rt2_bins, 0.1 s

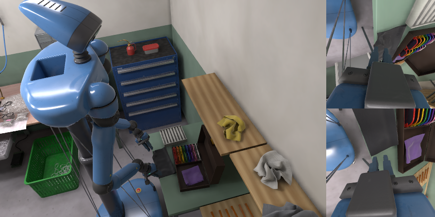R 266 -111 61, 53 12 -84, 85 -8 52, 18. L 256 120 63, 40 -42 -82, 88 -9 47, 16. Base. Camera 201 -1064 1463, 12 75 -66, 97 -24 -9

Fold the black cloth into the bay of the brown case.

0 125 127 133 128 128 128 206 126 130 132 133 132 131 211 128 128 128
